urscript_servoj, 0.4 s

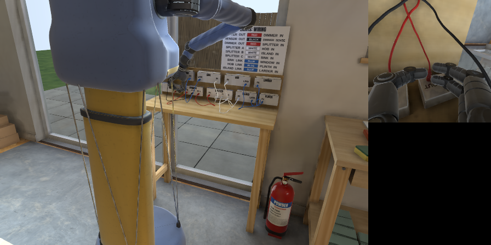R joints 85 22 -114 101 -42 -12 76, 726 91 912, 14 36 -92, 3 93 36, 8, tips 0 -16 159, 15 15 160, -15 14 160. Torso joints 878. Camera -963 -661 1377, 86 34 -37, 38 -93 1
servoj([1.4883, 0.3867, -1.9971, 1.7600, -0.7357, -0.2126, 1.3336])
rq_move(242)
set_thumb([0.000, -0.016, 0.159])
set_index([0.015, 0.015, 0.160])
set_middle([-0.015, 0.014, 0.160])
set_torso([0.878])

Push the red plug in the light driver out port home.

servoj([1.4744, 0.3774, -1.9968, 1.7463, -0.7275, -0.2193, 1.3260])
set_middle([-0.015, 0.015, 0.159])
